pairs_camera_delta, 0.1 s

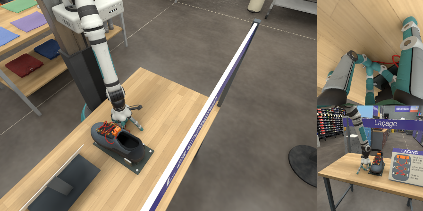R -192 97 989, 0 60 80, -67 59 -45, 1, tips 0 -8 134, 104 -34 137, 6 6 134, -6 7 135, -103 -34 137. Base. Camera 849, 0 -61 -80

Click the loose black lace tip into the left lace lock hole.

position x=-1 y=-1 z=-1 rotation rx=+0.2 ry=-0.2 rz=+0.0 grip=-1 thumb thumb_x=+0 thumb_y=+10 thumb_z=-7 index index_x=-6 index_y=+2 index_z=+4 middle middle_x=-7 middle_y=-7 middle_z=-7 ring ring_x=+7 ring_y=-8 ring_z=-7 little little_x=+5 little_y=+2 little_z=+3 | base forward=+0 left=+0 turn_left=+0.0
